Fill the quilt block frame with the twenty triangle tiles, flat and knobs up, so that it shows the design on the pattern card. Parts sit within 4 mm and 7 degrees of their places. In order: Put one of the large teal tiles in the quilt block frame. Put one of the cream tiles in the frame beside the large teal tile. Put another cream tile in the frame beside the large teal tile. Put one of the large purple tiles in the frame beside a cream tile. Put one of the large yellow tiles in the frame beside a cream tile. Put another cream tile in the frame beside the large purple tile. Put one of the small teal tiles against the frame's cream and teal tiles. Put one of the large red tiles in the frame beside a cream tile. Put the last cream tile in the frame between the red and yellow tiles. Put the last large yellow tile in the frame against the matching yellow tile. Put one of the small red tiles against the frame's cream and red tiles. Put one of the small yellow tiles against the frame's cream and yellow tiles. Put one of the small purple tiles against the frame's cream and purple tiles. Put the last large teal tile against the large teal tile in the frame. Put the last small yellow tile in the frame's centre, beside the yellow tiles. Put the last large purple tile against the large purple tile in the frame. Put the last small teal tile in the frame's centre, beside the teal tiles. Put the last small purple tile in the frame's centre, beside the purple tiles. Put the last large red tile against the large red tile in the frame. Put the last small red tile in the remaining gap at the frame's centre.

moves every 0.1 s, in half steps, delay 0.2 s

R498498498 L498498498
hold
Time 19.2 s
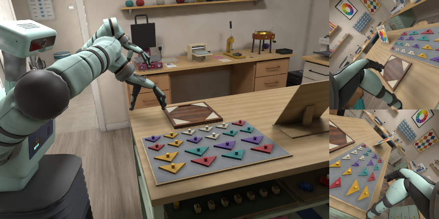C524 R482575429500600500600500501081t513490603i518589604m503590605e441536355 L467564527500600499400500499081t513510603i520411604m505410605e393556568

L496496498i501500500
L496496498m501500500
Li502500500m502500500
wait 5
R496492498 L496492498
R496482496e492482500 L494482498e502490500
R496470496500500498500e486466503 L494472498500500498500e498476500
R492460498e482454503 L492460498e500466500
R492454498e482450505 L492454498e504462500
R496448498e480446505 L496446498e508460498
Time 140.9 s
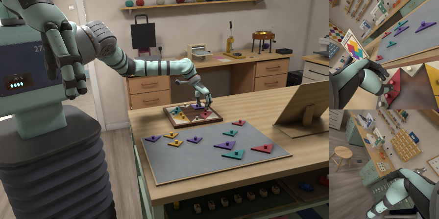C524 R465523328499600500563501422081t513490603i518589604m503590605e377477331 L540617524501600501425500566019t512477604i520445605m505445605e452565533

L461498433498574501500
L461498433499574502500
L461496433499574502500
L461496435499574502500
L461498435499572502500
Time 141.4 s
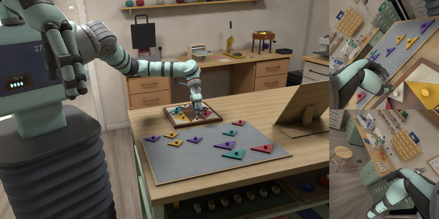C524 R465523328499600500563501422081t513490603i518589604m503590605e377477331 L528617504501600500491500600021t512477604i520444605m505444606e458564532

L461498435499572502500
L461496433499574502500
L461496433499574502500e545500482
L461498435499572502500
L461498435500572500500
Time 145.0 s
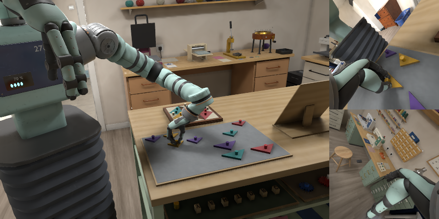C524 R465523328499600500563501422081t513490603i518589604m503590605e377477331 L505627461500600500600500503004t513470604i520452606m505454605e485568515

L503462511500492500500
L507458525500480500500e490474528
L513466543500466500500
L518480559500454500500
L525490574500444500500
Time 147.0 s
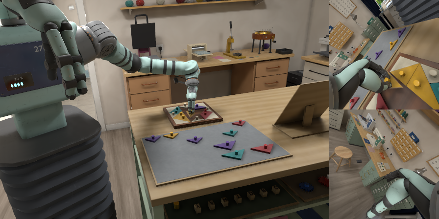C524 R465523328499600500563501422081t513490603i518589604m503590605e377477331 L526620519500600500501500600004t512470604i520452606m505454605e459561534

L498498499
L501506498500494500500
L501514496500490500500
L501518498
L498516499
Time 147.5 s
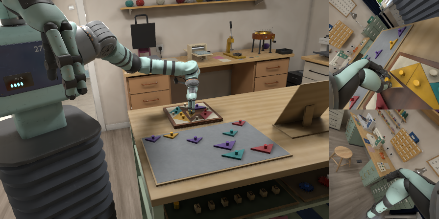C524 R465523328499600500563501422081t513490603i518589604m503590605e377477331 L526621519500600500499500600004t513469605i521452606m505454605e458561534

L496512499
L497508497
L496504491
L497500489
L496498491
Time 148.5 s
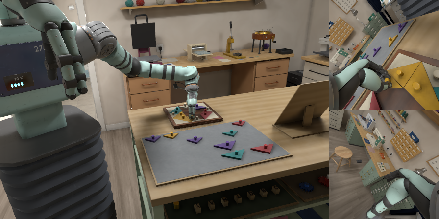C524 R465523328499600500563500422081t513490603i518589604m503590605e377477331 L526626517500600500496500600004t513470605i521453605m505455605e458565532

Lt500501500i500498500m500498500
Lt500501500i500497500m500497500
Lt500502500i500497500m500497500
Lt500505499i500494500m500494500
Li500496500
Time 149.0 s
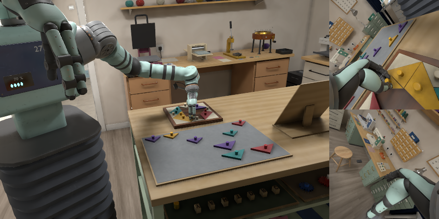C524 R465523328499600500563501422081t513490603i518589604m503590605e377477331 L526626516500600500496500600009t513473605i520451605m505452605e458565532

hold
Lt500501500i500498500m500498501
L498496499t500499500
L498488499t500498500
L498480499
L498470499
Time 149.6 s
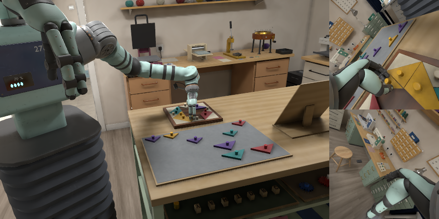C524 R465523328499600500563501422081t513490603i518589604m503590605e377477331 L526626516500600500496500600018t513477604i520446605m505447605e458565532

L497464497498502499500i500501500
L490468493498510499500
L480476484500522500500e499492504
L468484472500536500500
L459490461499550502500t500502500i500497500m500498500
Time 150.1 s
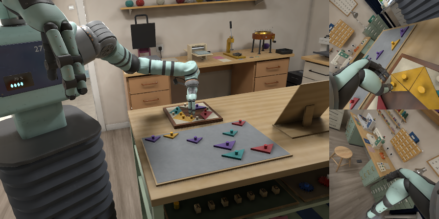C524 R465523328499600500563501422081t513490603i518589604m503590605e377477331 L525619516500600500500500600016t513475604i520446605m505446606e457561534

L449494452499562502500
L443496446500572500500t500502500m500498500
L441496445500576500500
L441498445499574502500
L439498443499574502500e522496496
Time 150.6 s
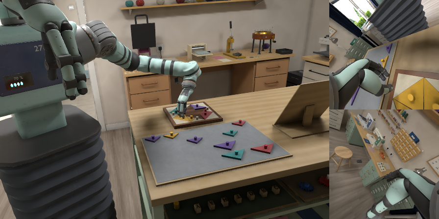C524 R465523328499600500563501422081t513490603i518589604m503590605e377477330 L514617505501600500548499588020t513477604i520444605m505444606e457559535

L439498443499574502500e523500494
L441496445499574502500e529498492
L439496445499576502500e534498489
L439498445499576502500e542500485
L441498445499572502500e545504480
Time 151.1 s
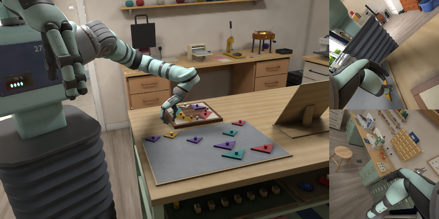C524 R465523328499600500563501422081t513490603i518589604m503590605e377477331 L498617490501600500593499535021t512477604i520444605m505444606e463557535

L447502452499564502500e545510475
L455506460499554502500e539514474
L468508472499538502500e528516477
L480508482499524502500
L490506491
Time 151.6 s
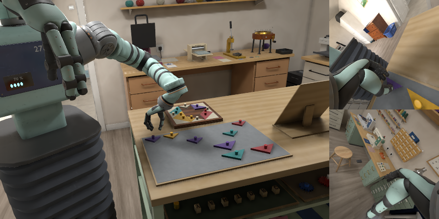C524 R465523328499600500563501422081t513490603i518589604m503590605e377477331 L483619476501600500596500473021t512477604i520444605m505444606e474559529

L494500498498502499500
hold
hold
hold
hold
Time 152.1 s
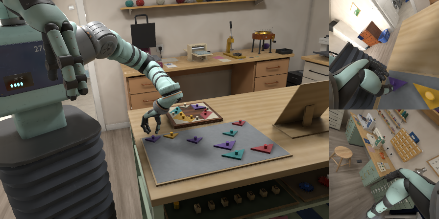C524 R465523328499600500563501422081t513490603i518589604m503590605e377477331 L481620474500600500593500462021t512477604i520444605m505444606e475561527

hold
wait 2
L496506501
L495514503
L498520501
L498522499t500498500i500502500m500502500
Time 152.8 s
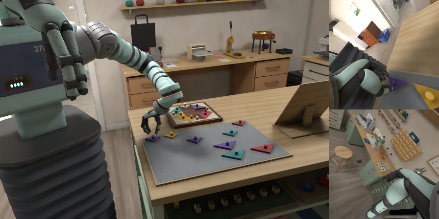C524 R465523328499600500563501422081t513490603i518589604m503590605e377477331 L481621474500600500593500462021t512477604i520444605m505444606e475562527

L498516499t501496500i499502500m500503499
L498510501t500498500i500502500m500503500
Lt500496500i500505500m500505500
Lt500496500m500505500
Li500505500m500505500
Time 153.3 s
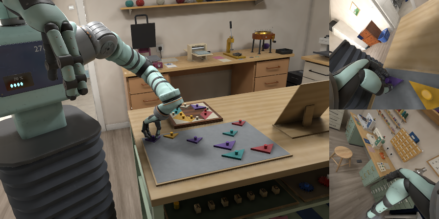C524 R465523328499600500563501422081t513490603i518589604m503590605e377477331 L481627474500600500593500462016t513475604i520445605m505446605e473566526

Lt500496500i500505500m500505500
Lt500501500i500505500m500505500
Li500506500m500505500
Lt500499500i500504500m500503500
Lt500493499i499501499m500501499
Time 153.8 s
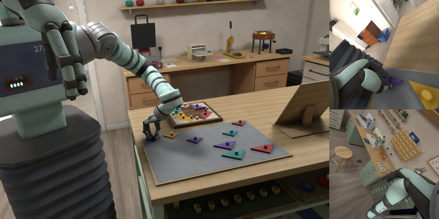C524 R465523328499600500563501422081t513490603i518589604m503590605e377477331 L481627474500600500593500462006t513472605i520452606m505454606e472566526

Lt501491498
Lt501490498i499502499m500502499
Lt501492498i499504499
Lt501493498m500503499
L496486501
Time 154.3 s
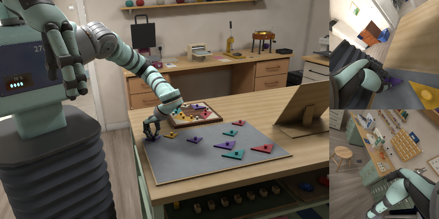C524 R465523328499600500563501422081t513490603i518589604m503590605e377477331 L481627474500600500593500462004t513470605i520453606m505455605e472566526

L498472501
L500462506500490500500
L505460512500476500500e493472519
L510468522500462500500e472478525
L514480531500448500500e457484527
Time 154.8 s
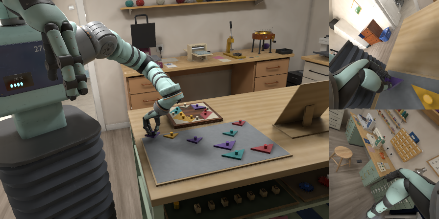C524 R465523328499600500563501422081t513490603i518589604m503590605e377477331 L481621475500600500595500468003t513470605i520453606m505456606e474562527

L518490539500436500500e444492528
L521496542500428500500e437498523
L523498542500424500500e434502518
L523496542501424498500e436504513
L523498544501424498500e437506509
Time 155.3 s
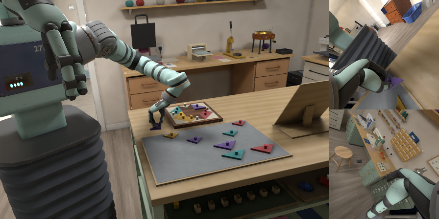C524 R465523328499600500563501422081t513490603i518589604m503590605e377477331 L487617484500600499597500525003t513470605i520453606m505456606e461558535

L523498542500424500500e441508504
L523498542500424500500e444508500
L523498544502424499500e445510497
L523498542502424499500e446514493
L523496542501424498500e448512491
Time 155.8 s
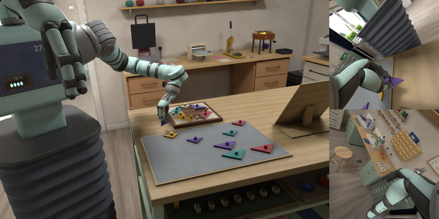C524 R465523328499600500563501422081t513490603i518589604m503590605e377477331 L495617498499600500549500587003t513470605i520453606m505456606e441560537

L525496543501426498500e451516488
L523498542501426498500
L524498540501424498500
L524498540501424498500
L524498540501424498500
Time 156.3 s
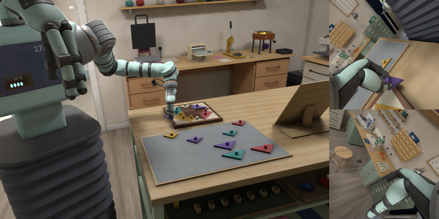C524 R465523328499600500563501422081t513490603i518589604m503590605e377477331 L502617510500600500478500598003t513470605i520453606m505456606e429563534

L524498540501424498500e467518478
L526496541501424498500e471520477
L526496541502424499500e477520479
L524498538502424499500e481520480
L524496538501424498500e489522480
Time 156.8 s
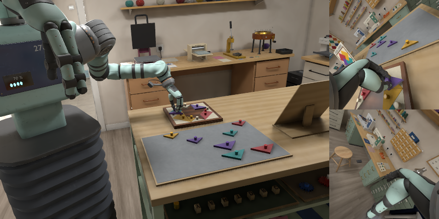C524 R465523328499600500563500422081t513490603i518589604m503590605e377477331 L508617521500600499423500563003t513470605i520453606m505456605e421566530

L526496539501424498500e498528477
L526496539502424499500e508536473
L527496537502424499500e519542470
L526496539502422499500e530546467
L526496539502422499500t500494499i499506498e541546466
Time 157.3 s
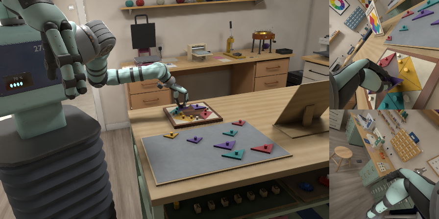C524 R465523328499600500563500422081t513490603i518589604m503590605e377477331 L515617533500600499400499495003t513470605i520453606m505456605e420573524

L528496539502424499500e554546464
L528494539502424499500
L526496539502424501500
L524500534502432501500
L521502527504444499500
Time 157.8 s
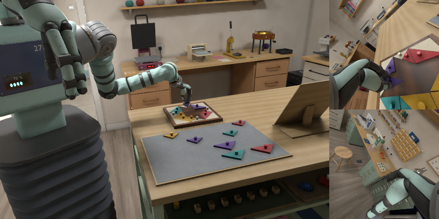C524 R465523328499600500563500422081t513490603i518589604m503590605e377477331 L523618545500600498429499430003t513470605i521454606m505456605e432585515

L515504519504460501500
L509504511502476501500
L503502503502488501500
hold
hold
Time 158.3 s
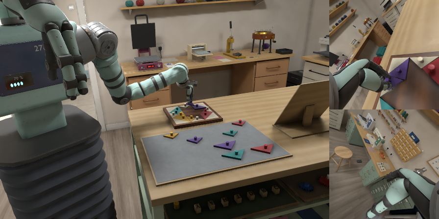C524 R465523328499600500563501422081t513490603i518589604m503590605e377477331 L527620551500600499462499408003t513470605i521454606m505456605e447590509

hold
hold
hold
L501496498
hold
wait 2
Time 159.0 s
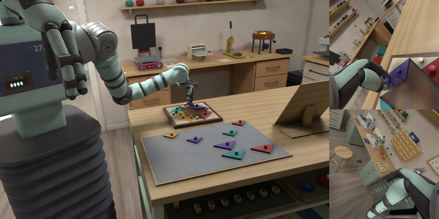C524 R465523328499600500563501422081t513490603i518589604m503590605e377477331 L527620551500600500463500407003t513470605i521454606m505456605e448590508

L498506501501498498500
L496516501501496498500
L496518501
L498516501
L498512501
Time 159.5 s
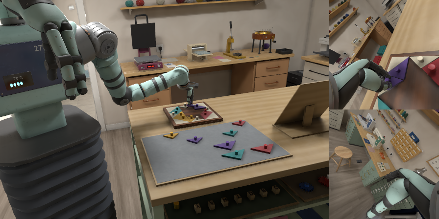C524 R465523328499600500563501422081t513490603i518589604m503590605e377477331 L527623551500600500464500407003t513470605i521454606m505456605e448591508

L497508503
L498504508
L501500511t502493497i499505498m500502499
L501498511
L500498506
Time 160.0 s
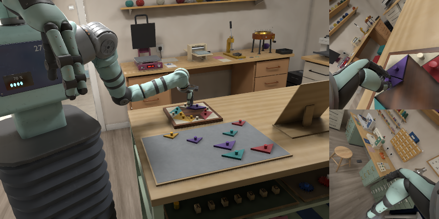C524 R465523328499600500563501422081t513490603i518589604m503590605e377477331 L527626552500600500464500407003t513470605i521454606m505456605e447591508

hold
L498498501t501495499i499503499m500501500
Lt500498500i499501500
Lt500501500i500499500m500499500
L498498499i500499500m500498500
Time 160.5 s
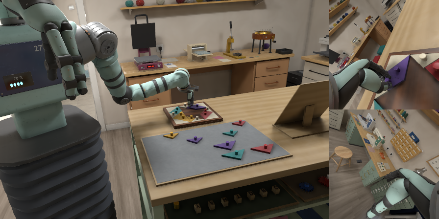C524 R465523328499600500563501422081t513490603i518589604m503590605e377477331 L527626554500600500464500407003t513471605i521454606m506456605e448590509

Lt500501500i500498500m500497500
Lt500502500i500497500m500497500
Lt500506500i500493500m500493500
Li500494500m500493500
Lt500502500i499497500
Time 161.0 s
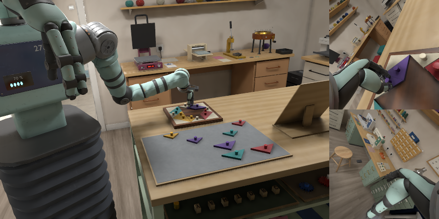C524 R465523328499600500563501422081t513490603i518589604m503590605e377477331 L527627554500600500464500407009t513473605i521451606m506453605e448590508

Lt500499500
L498494499t500498500
L498488499
L498480499
L496470501
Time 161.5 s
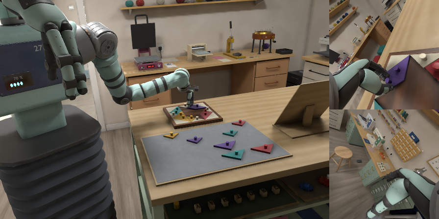C524 R465523328499600500563501422081t513490603i518589604m503590605e377477331 L527626553500600500464500407017t513476605i520446606m506446606e448590508

L497464497
L503468482500506500500
L508476465500514500500e498500501
L513484441499524502500
L517488420500534500500t500502500i500498500m500498500
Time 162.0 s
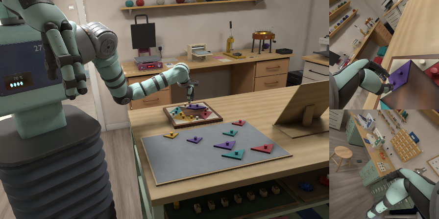C524 R465523328499600500563501422081t513490603i518589604m503590605e377477331 L528619551501600500461500408016t513475605i520446606m506446606e449590508

L523492400500542500500m500497500
L526496387500546500500
L528498381498548499500e499506489
L528500381498548501500e504504493
L528498383498548501500
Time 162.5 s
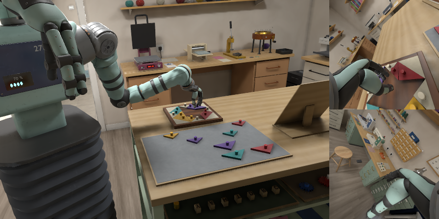C524 R465523328499600500563501422081t513490603i518589604m503590605e377477331 L534617526500600501431501428020t513477605i520444606m506444606e446592505

L528498383498550499500
L528498381498550499500
L526496381498548499500
L528496381498548499500
L528496381500550500500
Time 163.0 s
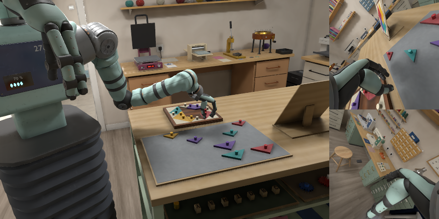C524 R465523328499600500563501422081t513490603i518589604m503590605e377477331 L543617493500600500406500466021t513477605i520444606m506443606e450594502

L528496383500550500500
L528496383498548499500
L528496383498548499500
L525498384498548499500
L524500396498542499500
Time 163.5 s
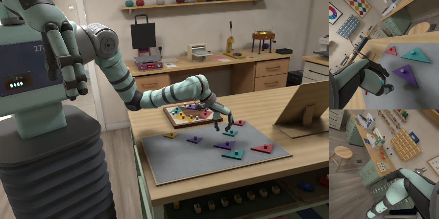C524 R465523328499600500563501422081t513490603i518589604m503590605e377477331 L551617461500600501401500511021t513477605i520444606m506443606e463594497

L521504414498536499500
L513508439498526499500
L506508464498516499500
L501504484
hold
